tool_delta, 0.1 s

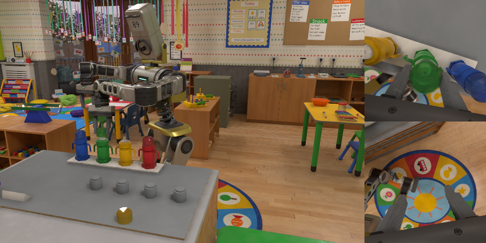R -518 349 1558, 0 100 0, -92 0 40, 65. L -371 405 1271, -3 98 -17, -98 0 18, 49. Base. Camera 571, 0 27 96, 100 0 0

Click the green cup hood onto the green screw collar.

R500500500 L499500506500500500497 B500500500
